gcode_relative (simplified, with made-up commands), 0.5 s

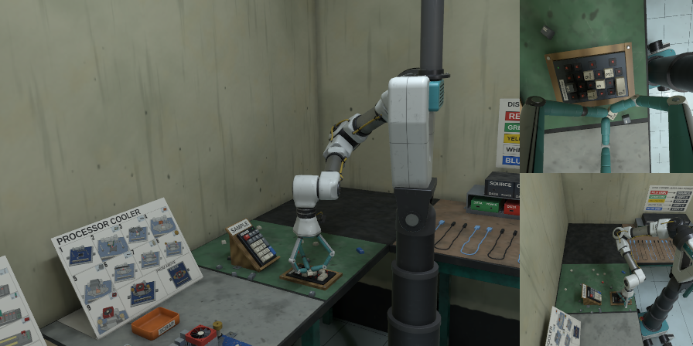R 329 -56 30, 0 0 -100, -66 75 0, 9, tips 0 -4 166, 13 6 168, -13 6 168. Base. Camera -156 1266 724, 42 -88 -24, -91 -42 -6

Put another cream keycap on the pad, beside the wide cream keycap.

G91 G1 X-5.4 Y-19.8 Z-7.9 A-0.2 B0.0 C29.2 S0.0
